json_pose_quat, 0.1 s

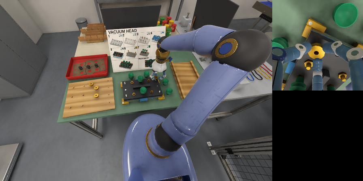R 453 -70 76, 0 0 -100, -100 6 0, 23, tips 0 -21 147, 16 9 146, -17 10 146. Base. Head -9 57. Camera 9 141 636, 53 -8 -84, -15 -99 0
{"arm": {"position": [0.453, -0.070, 0.076], "rotation": [0.002, 0.684, -0.729, 0.001], "gripper": 0.023, "thumb": [0.000, -0.021, 0.147], "index": [0.016, 0.009, 0.146], "middle": [-0.017, 0.010, 0.146]}, "base": [0.000, 0.000, 0.000], "head": [-0.150, 1.001]}

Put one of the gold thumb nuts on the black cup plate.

{"arm": {"position": [0.453, -0.070, 0.071], "gripper": 0.008, "thumb": [0.000, -0.007, 0.141], "index": [0.012, 0.001, 0.143], "middle": [-0.012, 0.001, 0.142]}, "head": [-0.149, 0.999]}
